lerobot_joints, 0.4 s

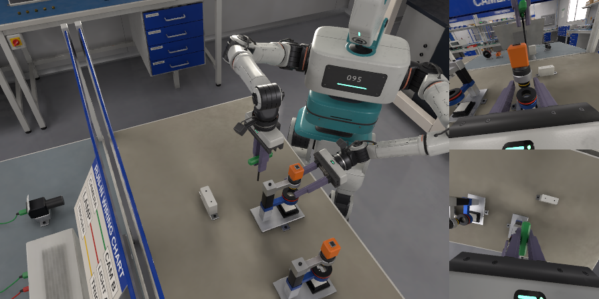R joints 121 29 -110 64 -64 99 77, 553 -233 286, 0 0 -100, -71 -70 0, 17. L joints 96 18 -125 115 -19 -46 -60, 492 -122 142, 61 -75 -27, -78 -63 0, 52. Torso joints 388. Base. Camera 1295 -134 1135, -66 -19 -73, -28 96 1
{"right_j1.pos": 120.8, "right_j2.pos": 29.1, "right_j3.pos": -109.6, "right_j4.pos": 63.8, "right_j5.pos": -64.3, "right_j6.pos": 98.8, "right_j7.pos": 77.4, "right_grip.pos": 13, "left_j1.pos": 96.5, "left_j2.pos": 18.1, "left_j3.pos": -125.1, "left_j4.pos": 115.2, "left_j5.pos": -19.3, "left_j6.pos": -45.7, "left_j7.pos": -59.7, "left_grip.pos": 40, "t1.pos": 388.4, "forward.pos": 0.0, "left.pos": 0.0, "turn_left.pos": 0.0}

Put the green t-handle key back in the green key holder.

{"right_j1.pos": 116.8, "right_j2.pos": 38.2, "right_j3.pos": -112.2, "right_j4.pos": 65.2, "right_j5.pos": -69.3, "right_j6.pos": 94.8, "right_j7.pos": 71.9, "right_grip.pos": 0, "left_j1.pos": 96.5, "left_j2.pos": 20.5, "left_j3.pos": -125.8, "left_j4.pos": 118.4, "left_j5.pos": -20.6, "left_j6.pos": -47.0, "left_j7.pos": -60.2, "left_grip.pos": 40, "t1.pos": 388.4, "forward.pos": 0.0, "left.pos": 0.0, "turn_left.pos": 0.0}
